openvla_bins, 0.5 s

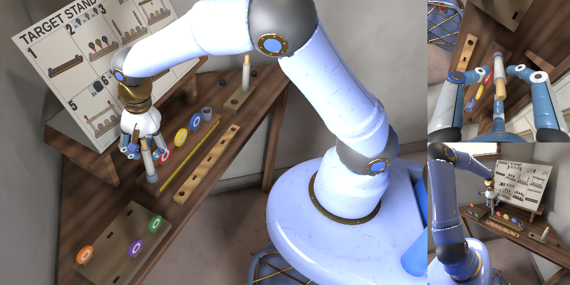R -164 20 888, -2 66 75, -85 -41 34, 34, tips 0 -25 147, 22 12 146, -21 12 147. Base. Camera 1620, -1 -66 -75

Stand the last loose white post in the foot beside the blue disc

141 73 93 128 129 127 61 128 128 128 128 128 128 128 128 128 128 128 128
